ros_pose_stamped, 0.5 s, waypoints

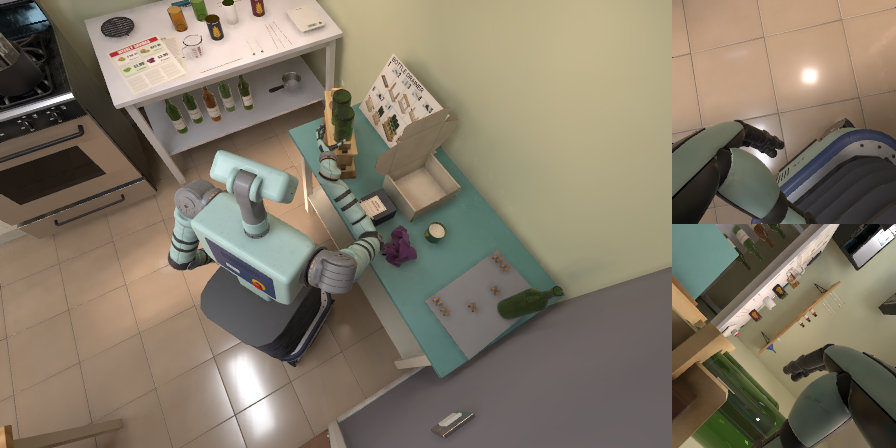R 566 71 1060, 100 -5 1, 5 100 1, 81, tips 13 -11 103, 18 88 105, 3 90 105. L 33 268 468, 15 -77 -62, -1 -63 78, 81, tips 13 10 103, 18 -89 104, 3 -90 105. Base. Camera -186 -341 2036, 39 19 -90, 51 -86 4
right_pose: {position: {x: 0.5656, y: 0.0712, z: 1.0598}, orientation: {x: 0.021, y: 0.703, z: -0.016, w: 0.710}}
right_gripper: {position: 0.0806}
right_thumb: {thumb_x: 0.0133, thumb_y: -0.0105, thumb_z: 0.1029}
right_index: {index_x: 0.0176, index_y: 0.0876, index_z: 0.1047}
right_middle: {middle_x: 0.0033, middle_y: 0.0901, middle_z: 0.1055}
left_pose: {position: {x: 0.0326, y: 0.2683, z: 0.4678}, orientation: {x: 0.899, y: 0.027, z: 0.069, w: 0.432}}
left_gripper: {position: 0.0806}
left_thumb: {thumb_x: 0.0128, thumb_y: 0.0103, thumb_z: 0.1033}
left_index: {index_x: 0.0178, index_y: -0.0890, index_z: 0.1043}
left_middle: {middle_x: 0.0035, middle_y: -0.0895, middle_z: 0.1053}
base: {forward: 0.0000, left: 0.0000, turn_left: 0.000}

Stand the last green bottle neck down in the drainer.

right_pose: {position: {x: 0.4959, y: 0.0712, z: 1.1605}, orientation: {x: 0.022, y: 0.703, z: -0.016, w: 0.710}}
right_thumb: {thumb_x: 0.0134, thumb_y: -0.0110, thumb_z: 0.1032}
right_index: {index_x: 0.0177, index_y: 0.0886, index_z: 0.1046}
right_middle: {middle_x: 0.0037, middle_y: 0.0904, middle_z: 0.1054}
left_pose: {position: {x: 0.0326, y: 0.2684, z: 0.4680}, orientation: {x: 0.899, y: 0.027, z: 0.069, w: 0.432}}
left_thumb: {thumb_x: 0.0127, thumb_y: 0.0102, thumb_z: 0.1033}
left_middle: {middle_x: 0.0034, middle_y: -0.0894, middle_z: 0.1053}
base: {forward: -0.0001, left: -0.0003, turn_left: 0.000}
